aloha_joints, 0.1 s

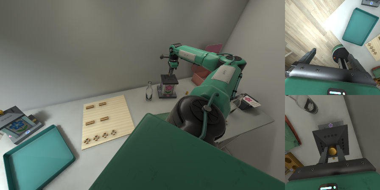R joints 100 103 -105 74 -91 84 -63, 317 -839 220, 0 0 -100, 57 -82 0, 27. L joints 124 56 -110 92 109 -98 34, 591 382 463, 0 0 -100, 0 -100 0, 110. Torso joints 726. Base. Head -57 44. Camera 99 -71 720, 39 -60 -70, -84 -55 0
[2.166, 0.976, -1.925, 1.598, 1.899, -1.709, 0.588, 1.00, 1.746, 1.799, -1.836, 1.296, -1.582, 1.465, -1.103, 0.24, 0.726, 0.000, 0.000, 0.000, -0.993, 0.775]

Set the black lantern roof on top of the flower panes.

[2.166, 0.976, -1.926, 1.598, 1.899, -1.709, 0.587, 1.00, 1.740, 1.797, -1.848, 1.294, -1.575, 1.448, -1.102, 0.00, 0.726, 0.000, 0.000, 0.000, -0.993, 0.775]
